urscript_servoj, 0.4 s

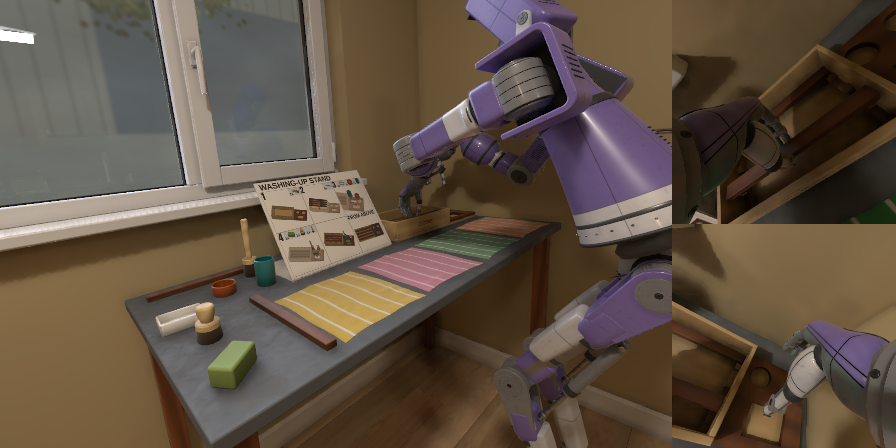R joints 62 31 -9 97 25 -91 18, 594 -310 173, -1 0 -100, 99 -16 -1, 88, tips 15 -5 125, 21 98 125, 4 99 125, -12 99 122. L joints 96 -2 -87 67 42 -76 66, 561 -109 70, -15 9 -99, -98 9 15, 19, tips 15 -28 125, 21 -62 125, 4 -63 126, -12 -60 121. Torso joints 420. Base. Camera -212 933 329, 75 -62 -21, -65 -76 -8
servoj([1.0805, 0.5416, -0.1524, 1.6940, 0.4367, -1.5943, 0.3198]) # right
rq_move(20) # right
set_thumb([0.015, -0.005, 0.125]) # right
set_index([0.021, 0.098, 0.125]) # right
set_middle([0.004, 0.099, 0.125]) # right
set_ring([-0.012, 0.099, 0.122]) # right
servoj([1.6808, -0.0272, -1.5214, 1.1672, 0.7357, -1.3349, 1.1591]) # left
rq_move(204) # left
set_thumb([0.015, -0.028, 0.125]) # left
set_index([0.021, -0.062, 0.125]) # left
set_middle([0.004, -0.063, 0.126]) # left
set_ring([-0.012, -0.060, 0.121]) # left
set_torso([0.420])
set_base([0.000, 0.000, 0.0000])

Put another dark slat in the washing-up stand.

rq_move(21) # right
set_thumb([0.015, -0.004, 0.125]) # right
set_middle([0.004, 0.098, 0.125]) # right
set_ring([-0.012, 0.098, 0.121]) # right
servoj([1.6558, -0.0332, -1.5307, 1.1439, 0.7151, -1.3087, 1.1609]) # left
rq_move(243) # left
set_thumb([0.015, -0.042, 0.121]) # left
set_index([0.021, -0.055, 0.123]) # left
set_middle([0.005, -0.058, 0.124]) # left
set_ring([-0.012, -0.059, 0.121]) # left
